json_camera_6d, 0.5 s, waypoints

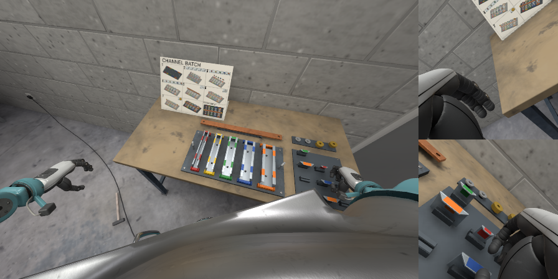R 515 178 591, 4 49 87, 34 -82 45, 14, tips 18 27 106, 18 67 107, 6 43 74. L -460 141 514, 0 45 89, -1 89 -45, 50, tips 15 -15 125, 21 -79 126, 4 -79 125. Base. Head -15 55. Camera 639, 0 -57 -82
{"right": {"position": [0.515, 0.178, 0.591], "rotation": [-0.939, -0.281, 0.199, 0.342, -0.823, 0.453], "gripper": 0.014, "thumb": [0.018, 0.027, 0.106], "index": [0.018, 0.067, 0.107], "middle": [0.006, 0.043, 0.074]}, "left": {"position": [-0.460, 0.141, 0.514], "rotation": [1.000, 0.006, 0.001, -0.005, 0.891, -0.455], "gripper": 0.050, "thumb": [0.015, -0.015, 0.125], "index": [0.021, -0.079, 0.126], "middle": [0.004, -0.079, 0.125]}, "base": [0.000, 0.000, 0.000], "head": [-0.261, 0.961]}

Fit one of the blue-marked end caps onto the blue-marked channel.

{"right": {"position": [0.514, 0.184, 0.600], "rotation": [-0.939, -0.282, 0.200, 0.343, -0.822, 0.454], "gripper": 0.008, "thumb": [0.018, 0.032, 0.106], "index": [0.018, 0.063, 0.107], "middle": [0.006, 0.043, 0.074]}, "left": {"position": [-0.460, 0.141, 0.515], "rotation": [1.000, 0.006, 0.001, -0.005, 0.891, -0.455], "gripper": 0.051, "thumb": [0.015, -0.014, 0.125], "index": [0.021, -0.079, 0.126], "middle": [0.004, -0.080, 0.125]}, "base": [0.000, 0.000, 0.000], "head": [-0.261, 0.961]}
